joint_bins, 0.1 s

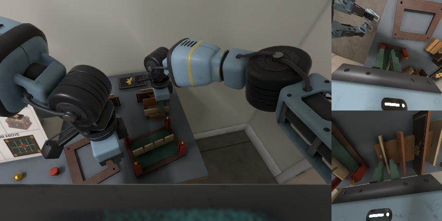R joints 97 -3 -110 54 -79 73 -47, 529 22 49, 0 0 -100, 98 22 0, 17. L joints 128 32 -119 137 -81 65 32, 271 128 158, 0 0 -100, 90 44 0, 18. Torso joints 514. Base. Head 0 50. Camera 95 0 540, 64 0 -77, 0 -100 0

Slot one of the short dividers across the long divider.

127 127 128 127 128 127 128 38 128 128 128 128 128 128 128 41 128 128 128 128 128 128
